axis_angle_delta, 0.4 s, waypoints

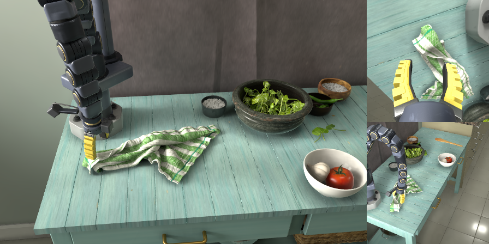R 179 -130 100, -19 14 -97, -37 91 20, 51. Camera 792 -529 669, -52 62 -58, 77 64 0

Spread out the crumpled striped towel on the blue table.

position: -0.8 1.3 -2.3; rotation: 0.26 -0.03 0.96 30.8; gripper: 6.2
